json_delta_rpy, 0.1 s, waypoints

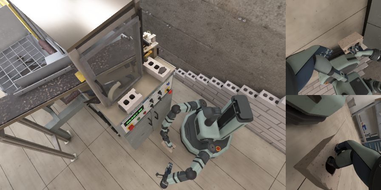R 409 122 183, 14 11 -98, -67 74 -1, 13, tips 14 26 104, 20 52 105, 6 52 105, -8 36 47. L 420 319 287, -38 -91 15, 14 11 98, 81, tips 13 10 103, 18 -89 104, 3 -89 105, -11 -90 102. Camera 523 471 2043, 7 -46 -88, -100 1 -9

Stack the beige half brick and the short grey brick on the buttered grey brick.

{"right": {"position": {"x": -18.4, "y": 1.1, "z": 69.4}, "rotation": {"roll": -0.4, "pitch": 0.1, "yaw": 2.1}, "grip": 0.00, "thumb": {"thumb_x": 2.1, "thumb_y": 27.2, "thumb_z": -12.9}, "index": {"index_x": -2.7, "index_y": -14.9, "index_z": -5.9}, "middle": {"middle_x": -1.4, "middle_y": -14.7, "middle_z": -7.8}, "ring": {"ring_x": 0.0, "ring_y": 0.0, "ring_z": -0.1}}, "left": {"position": {"x": -0.7, "y": 0.3, "z": 1.2}, "rotation": {"roll": -0.3, "pitch": 0.0, "yaw": -0.4}}}
